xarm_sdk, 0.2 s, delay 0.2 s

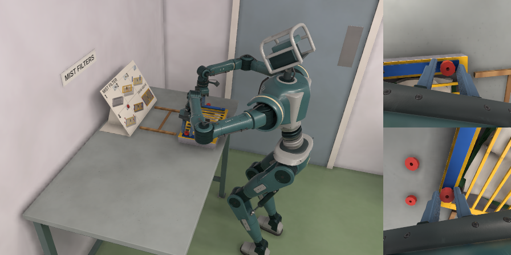R 514 -15 67, 0 0 -100, -71 71 0, 26. L 429 297 67, 5 23 -97, 100 -2 5, 38. Base. Camera -371 1617 1171, 41 -71 -57, -86 -52 2
right.set_servo_cartesian([513.9, -14.9, 67.1, -179.7, 0.0, -135.1])
right.set_gripper_position(200)
left.set_servo_cartesian([429.1, 297.5, 66.6, 177.3, -13.1, 89.6])
left.set_gripper_position(297)
base.move(0.0, 0.0, 0.0)

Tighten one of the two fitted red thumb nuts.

right.set_servo_cartesian([513.7, -15.0, 67.5, -179.7, -0.1, -135.1])
right.set_gripper_position(122)
left.set_servo_cartesian([430.4, 298.4, 66.7, 180.2, -0.6, 117.1])
